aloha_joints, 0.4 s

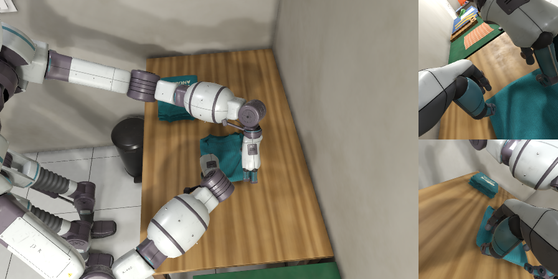R joints 72 37 -56 90 94 -66 -55, 700 -60 61, -1 16 -99, 1 99 16, 38, tips 22 29 153, 30 87 154, 6 87 155. L joints 82 8 -47 55 70 -80 -59, 850 -53 61, 0 8 -100, -1 100 8, 38, tips 21 -29 153, 30 -87 154, 6 -87 154. Torso joints 473. Base. Camera 684 -688 1181, 2 58 -81, 100 -9 -3
[1.423, 0.135, -0.813, 0.952, 1.214, -1.398, -1.030, 0.32, 0.021, -0.029, 0.153, 0.030, -0.087, 0.154, 0.006, -0.087, 0.154, 1.249, 0.652, -0.971, 1.573, 1.644, -1.145, -0.953, 0.32, 0.022, 0.029, 0.153, 0.030, 0.087, 0.154, 0.006, 0.087, 0.155, 0.473, 0.000, 0.000, 0.000]

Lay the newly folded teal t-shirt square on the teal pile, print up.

[1.412, 0.128, -0.814, 0.927, 1.209, -1.379, -1.053, 0.32, 0.021, -0.029, 0.153, 0.030, -0.087, 0.154, 0.006, -0.088, 0.154, 1.236, 0.645, -0.977, 1.556, 1.627, -1.135, -0.971, 0.31, 0.022, 0.029, 0.153, 0.030, 0.087, 0.154, 0.006, 0.087, 0.154, 0.473, 0.000, 0.000, 0.000]
